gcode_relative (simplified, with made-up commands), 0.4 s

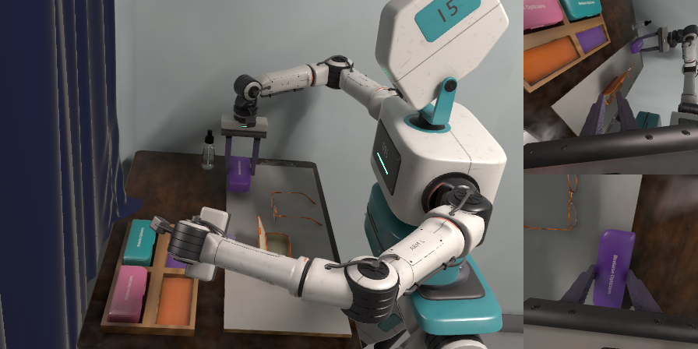R 440 -400 73, 0 0 -100, 100 -1 0, 64. L 489 157 193, -28 -77 -57, -20 -54 82, 24. Base. Camera 541 1197 940, -9 -87 -48, -99 5 10

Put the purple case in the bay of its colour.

T1 G91 G1 X43.0 Y92.8 Z2.4 A0.0 B0.0 C0.0 S53.9
